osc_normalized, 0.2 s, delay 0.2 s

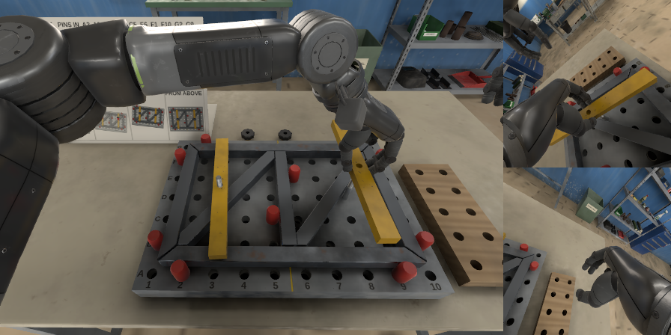R 457 -393 231, 1 0 -100, 96 -29 0, 40, tips 15 19 124, 24 74 125, 6 74 126, -10 40 66, -21 39 59. L 420 -192 137, 0 -3 -100, 0 100 -3, 22, tips 15 -28 124, 24 -65 125, 6 -65 126, -10 -43 56, -22 -41 51. Base. Head 0 41. Camera 141 -5 442, 67 0 -74, 0 -100 0

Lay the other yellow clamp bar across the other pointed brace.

[0.000, 0.000, 0.000, 0.000, 0.000, 0.000, 0.18, 0.000, 0.000, 0.000, 0.000, 0.000, 0.000, 0.000, 0.000, 0.000, 0.000, 0.000, 0.000, 0.000, 0.000, 0.000, 0.000, 0.000, 0.000, 0.007, 0.006, -0.008, 0.86, 0.000, 0.000, 0.000, 0.000, 0.000, 0.000, 0.000, 0.000, 0.000, 0.000, 0.000, 0.000, 0.000, 0.000, 0.000, 0.000, 0.000, 0.000, 0.000, 0.000]
